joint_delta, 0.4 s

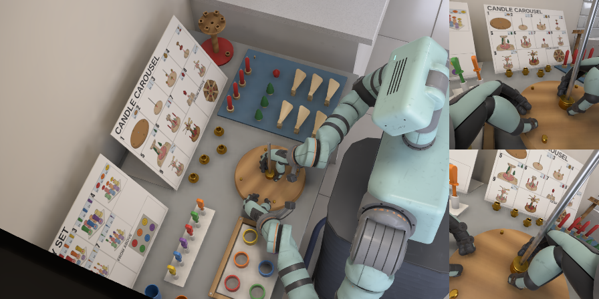R joints 25 19 -61 117 26 -116 140, 363 -8 838, 16 32 -93, 90 -43 1, 32, tips 11 16 105, 19 59 105, 3 62 105. L joints 6 40 -39 122 33 -45 81, 360 78 839, 0 -70 -72, -100 0 -1, 16, tips 13 -25 105, 18 -54 105, 4 -54 105. Torso joints 287. Base. Camera 105 699 2453, 23 -41 -89, -93 -35 -8

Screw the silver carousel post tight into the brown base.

R665702400523584924180492t501507500i499496500m500496501 L500499498495501500499501t500500500i500501500m499498502 B500500500
